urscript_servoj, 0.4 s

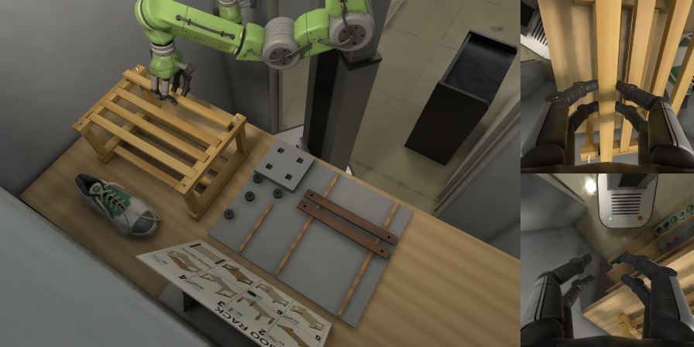R joints -17 -55 37 127 125 141 52, 222 -156 145, 0 0 -100, 0 100 0, 42, tips 18 -29 147, 18 29 147, -18 29 147, -18 -28 147. L joints -22 -23 77 60 114 144 0, 466 79 217, 11 11 -99, 78 60 15, 20, tips 18 18 146, 18 -19 146, -18 -18 146, -18 18 146. Torso joints 830. Base. Camera 436 849 1024, -13 -48 -87, -94 33 -4
servoj([-0.2887, -0.9532, 0.6474, 2.2215, 2.1826, 2.4669, 0.9004]) # right
rq_move(170) # right
set_thumb([0.018, -0.029, 0.147]) # right
set_index([0.018, 0.029, 0.147]) # right
set_middle([-0.018, 0.029, 0.147]) # right
set_ring([-0.018, -0.028, 0.147]) # right
servoj([-0.3872, -0.3958, 1.3517, 1.0413, 1.9983, 2.5103, -0.0054]) # left
rq_move(214) # left
set_thumb([0.018, 0.018, 0.146]) # left
set_index([0.018, -0.019, 0.146]) # left
set_middle([-0.018, -0.018, 0.146]) # left
set_ring([-0.018, 0.018, 0.146]) # left
set_torso([0.830])
set_base([0.000, 0.000, 0.0000])

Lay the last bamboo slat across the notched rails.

servoj([-0.2888, -0.9525, 0.6477, 2.2205, 2.1823, 2.4671, 0.9002]) # right
set_index([0.018, 0.030, 0.147]) # right
servoj([-0.4717, -0.4329, 1.2818, 1.1318, 1.9369, 2.4002, 0.1147]) # left
rq_move(245) # left
set_thumb([0.018, 0.001, 0.139]) # left
set_index([0.018, 0.005, 0.135]) # left
set_middle([-0.018, 0.006, 0.135]) # left
set_ring([-0.018, -0.007, 0.135]) # left
set_base([0.000, 0.000, -0.0006])
